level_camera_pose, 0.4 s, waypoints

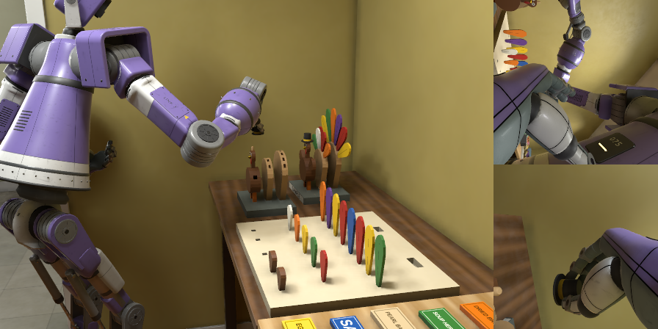R 27 331 1662, 46 74 49, -64 -10 76, 19, tips 15 29 125, 24 63 126, 7 63 125, -10 43 56. L -492 347 1541, 3 -70 -72, -100 -5 0, 96, tips 15 12 123, 21 -106 124, 4 -106 125, -13 -107 122. Base. Camera 583, -1 27 96, 100 3 0
R507583666546574549436490576019t500500500i500500500m500500500r500500500 L377587635503430428400495500096t500500500i500500500m500500500r500500500 B500500500

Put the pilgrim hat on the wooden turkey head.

R503585652555576535457489590005t502511497i498492498m500497499
